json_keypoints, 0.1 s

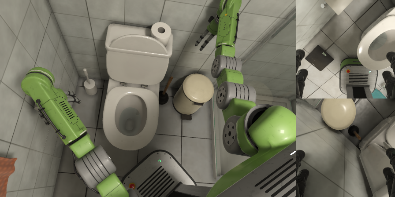R 486 -664 856, 0 0 -100, 0 100 0, 126, tips 18 -74 147, 18 74 147, -18 74 147, -18 -74 147. L 613 168 907, 0 0 -100, 0 -100 0, 126, tips 18 74 147, 18 -74 147, -18 -74 147, -18 74 147. Camera 239 147 1762, 19 -32 -93, -65 -75 12
{"right": {"points": [486.4, -664.2, 975.6, 486.3, -737.0, 855.5, 486.4, -590.9, 855.8], "thumb": [18.4, -73.8, 146.7], "index": [18.4, 73.6, 146.7], "middle": [-18.4, 73.6, 146.7], "ring": [-18.4, -73.6, 146.7]}, "left": {"points": [612.8, 167.6, 1027.2, 612.5, 94.7, 907.1, 612.5, 240.8, 907.3], "thumb": [18.4, 74.0, 146.6], "index": [18.4, -74.1, 146.5], "middle": [-18.4, -74.1, 146.5], "ring": [-18.4, 74.1, 146.5]}}

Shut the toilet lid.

{"right": {"points": [486.4, -663.9, 966.0, 486.4, -736.9, 845.9, 486.5, -590.8, 846.1]}, "left": {"points": [612.5, 168.4, 1018.5, 612.4, 95.4, 898.4, 612.4, 241.5, 898.5]}}
